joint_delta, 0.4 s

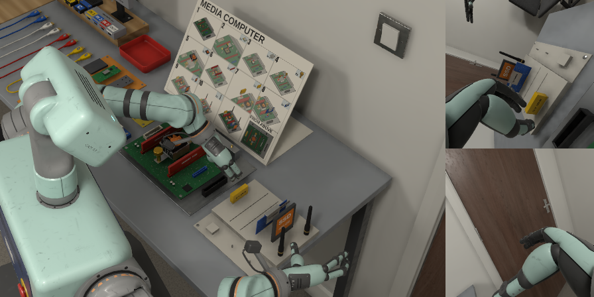R joints 1 13 -12 144 11 -72 111, 440 -177 257, 72 60 -34, 67 -74 11, 81, tips 13 -10 103, 18 89 104, 3 90 105. L joints 26 58 -32 109 88 -56 -32, 461 216 84, 33 1 -94, -24 97 -8, 23, tips 13 -22 104, 18 -57 106, 4 -57 105. Torso joints 289. Base. Camera -85 -733 1306, 34 61 -72, 88 -48 1

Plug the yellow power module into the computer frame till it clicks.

R499500500501500501500500 L529435462476415497544501t500501500i500499500m500500500 B500500500
